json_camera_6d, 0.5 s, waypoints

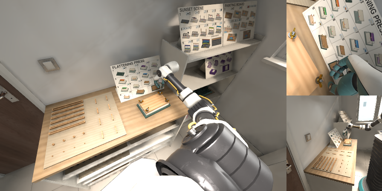R 134 -69 862, 25 63 73, -74 -36 57, 13, tips 16 34 123, 23 62 125, 6 61 124, -10 40 65, -22 39 59. Base. Head -40 46. Camera 707, 0 -69 -72
{"arm": {"position": [0.134, -0.069, 0.862], "rotation": [-0.619, 0.686, -0.382, -0.744, -0.355, 0.566], "gripper": 0.013, "thumb": [0.016, 0.034, 0.123], "index": [0.023, 0.062, 0.125], "middle": [0.006, 0.061, 0.124], "ring": [-0.010, 0.040, 0.065], "little": [-0.022, 0.039, 0.059]}, "base": [0.000, 0.000, 0.000], "head": [-0.698, 0.804]}

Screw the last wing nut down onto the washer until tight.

{"arm": {"position": [0.128, -0.068, 0.862], "rotation": [0.256, 0.793, -0.552, -0.915, 0.383, 0.125], "gripper": 0.019, "thumb": [0.015, 0.030, 0.125], "index": [0.023, 0.064, 0.125], "middle": [0.006, 0.064, 0.125], "ring": [-0.010, 0.041, 0.066], "little": [-0.021, 0.039, 0.060]}, "base": [0.000, 0.000, 0.000], "head": [-0.698, 0.804]}
